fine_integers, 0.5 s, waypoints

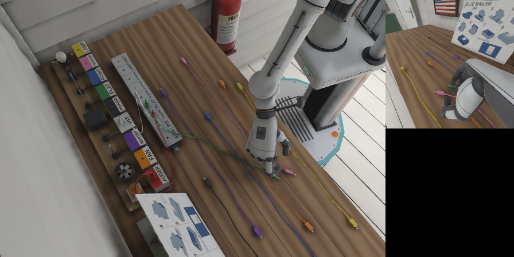R 434 410 48, -43 37 -83, 75 66 -10, 25, tips 23 31 158, 24 93 157, 9 62 106, -14 57 94, -30 55 85. Base. Camera 864 703 1119, -15 -44 -89, -94 34 0
43444,40999,4840,-10914,-23140,-2095,2538,2300,3111,15774,2425,9341,15683,917,6216,10571,-1387,5692,9373,-3003,5513,8480,0,0,0

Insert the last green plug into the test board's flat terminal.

47137,40911,4172,-11038,-23344,-3235,1194,2464,4127,15501,2535,8771,15675,917,6218,10582,-1392,5736,9337,-2978,5566,8438,3,-7,1
